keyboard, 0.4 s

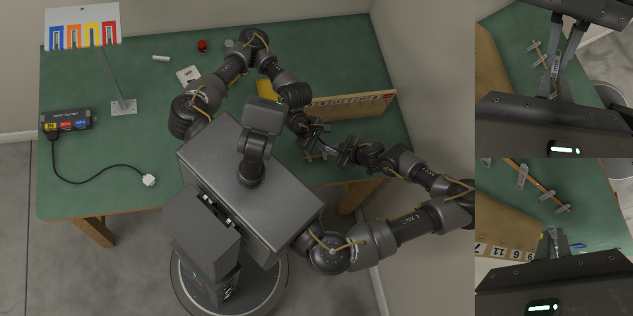R 368 1395 617, -43 78 45, -46 24 -86, 14. L 339 1391 631, 62 78 -11, -45 24 -86, 13. Base. Camera 1518, 3 92 39, 100 -3 0

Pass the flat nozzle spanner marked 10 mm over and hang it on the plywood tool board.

R> x13 L> z27
